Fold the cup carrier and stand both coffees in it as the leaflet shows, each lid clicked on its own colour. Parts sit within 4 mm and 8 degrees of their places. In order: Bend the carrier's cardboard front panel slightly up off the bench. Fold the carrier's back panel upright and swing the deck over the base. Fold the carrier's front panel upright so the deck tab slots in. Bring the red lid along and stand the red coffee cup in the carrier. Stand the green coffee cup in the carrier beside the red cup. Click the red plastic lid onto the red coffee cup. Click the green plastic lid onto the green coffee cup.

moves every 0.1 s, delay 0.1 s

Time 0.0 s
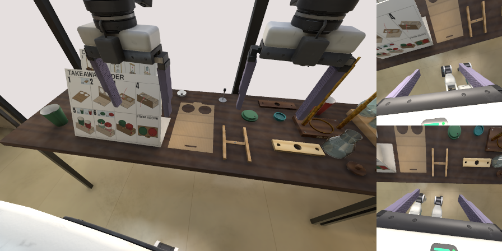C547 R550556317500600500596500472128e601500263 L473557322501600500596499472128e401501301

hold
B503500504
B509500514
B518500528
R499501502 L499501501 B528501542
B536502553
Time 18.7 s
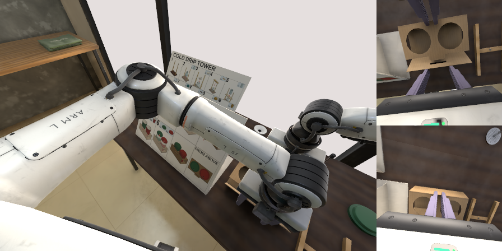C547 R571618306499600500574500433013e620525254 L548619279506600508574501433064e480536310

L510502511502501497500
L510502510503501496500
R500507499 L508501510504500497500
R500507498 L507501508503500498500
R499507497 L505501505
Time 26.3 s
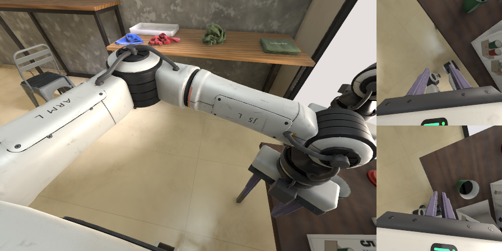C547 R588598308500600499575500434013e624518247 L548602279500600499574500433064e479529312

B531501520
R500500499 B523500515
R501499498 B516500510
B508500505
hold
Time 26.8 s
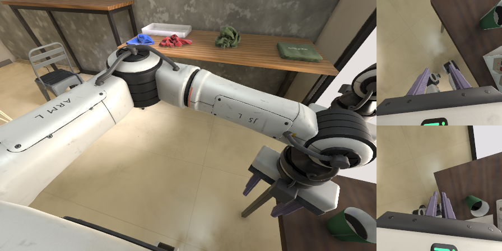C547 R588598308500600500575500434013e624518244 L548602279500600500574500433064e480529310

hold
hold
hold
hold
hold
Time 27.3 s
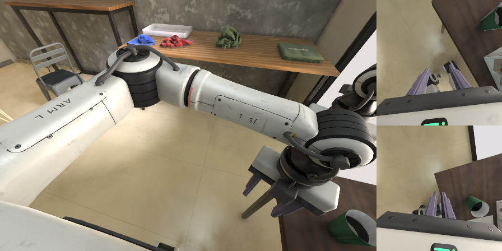C547 R588598308500600500575500434013e624518243 L548602279500600500574500433064e480529310

R510502496500505500540
R522505491500511500540
R535507486500517500540
R544509482500522500540
R549510480500524500540
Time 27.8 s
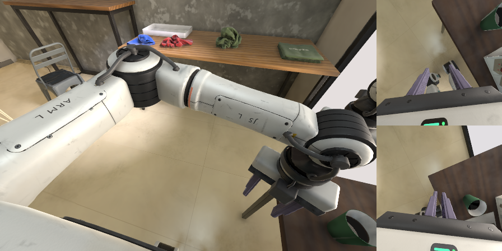C547 R600600304500600500561500421036e629521233 L548602279500600500574500433064e480529310

R550511480500524500540
R550511480500524500539e508506470
R551511480500524499500
R551510480500524499500
R551512479499524500500
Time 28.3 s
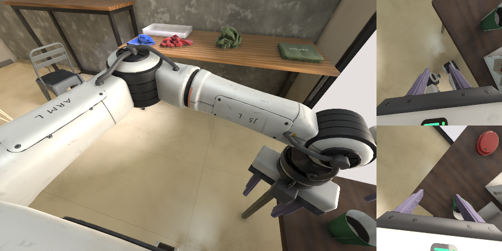C547 R627606292500600500519500402104e633526217 L548602279500600500574500433064e480529310

R551512480500524500500
R550512480500524499500
R550512480500524499500
R550513480500524500500
R550514481500524500500e500502501
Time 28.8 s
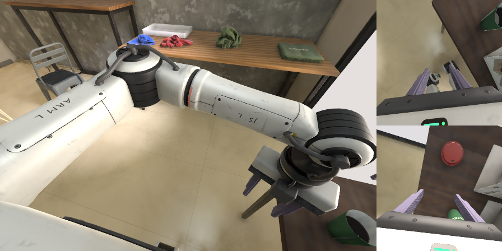C547 R654613281499600500473500404104e634530210 L548602279500600500574500433064e480529310

R550515481500524499500e500501505
R548516482500524499500
R543517483500523499500
R532516488500518499500
R519514493500513499500
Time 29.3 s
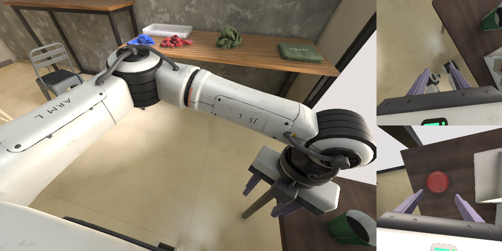C547 R679622270499600500435499424104e634533215 L548602279500600500574500433064e480529310

R509508497500507499500
hold
R500500500500500499500
hold
hold
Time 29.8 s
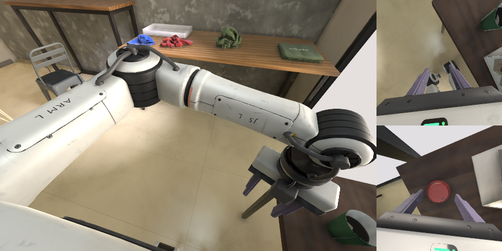C547 R682624269500600500428500431104e634534217 L548602279500600500574500433064e480529310

R501504501500500500492
R502509502
R502513501
R501514501
R501511500
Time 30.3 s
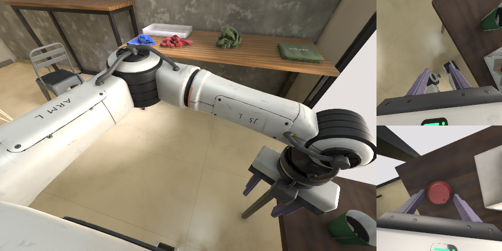C547 R683629269500600500428500431096e633536219 L548602279500600500574500433064e480529310

R501508500
hold
R499502500
hold
R500500500500500500477
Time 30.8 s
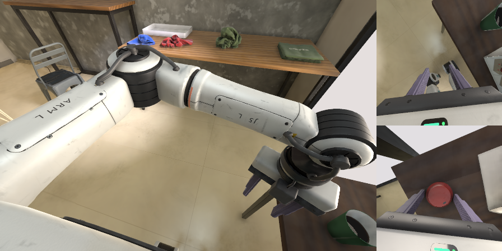C547 R683632269500600500428500431096e633537220 L548602279500600500574500433064e480529310

hold
hold
hold
hold
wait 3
R499489500 L490497505
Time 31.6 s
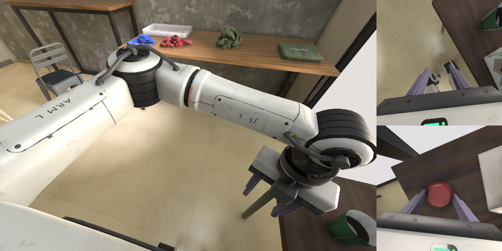C547 R683632269500600500428500430086e633537220 L548602279500600500574500433064e480529310

R495478500 L479494511
R483468501 L467491518
R470465502 L459490523
R460467503 L454489526
R454471504 L452490526
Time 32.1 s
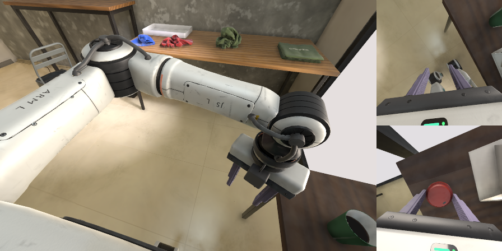C547 R674618270501600500428501431086e634531207 L533598288500600500574500433064e460526318

R450475504 L453494525
R448479504 L456498523
R447481504 L468505517
R447482505 L481509511
R447484505 L492507505
